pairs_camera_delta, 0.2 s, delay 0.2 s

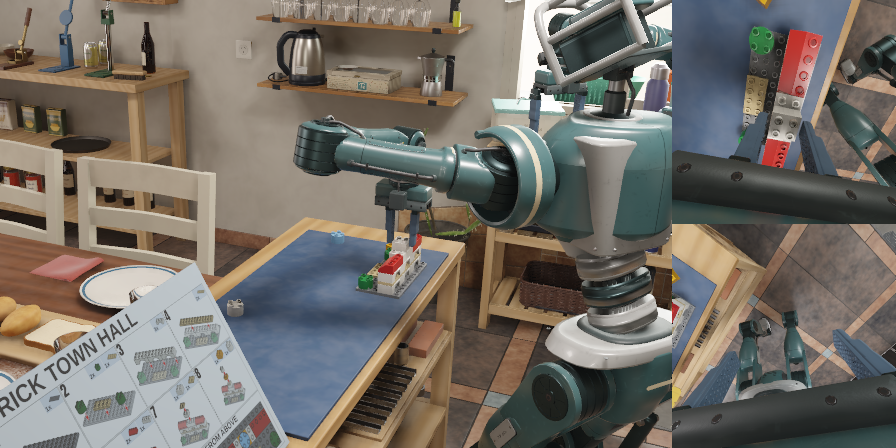R 483 -219 1794, -2 94 35, 89 -14 44, 110. L 138 30 1718, -2 94 34, 92 15 -37, 38. Base. Camera 722, 2 -94 -35

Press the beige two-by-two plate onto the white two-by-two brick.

R: position x=+0 y=+0 z=+0 | L: position x=-32 y=-7 z=-50 rotation rx=+0.0 ry=+2.4 rz=+0.9 grip=+9 | base forward=+0 left=+0 turn_left=+0.0
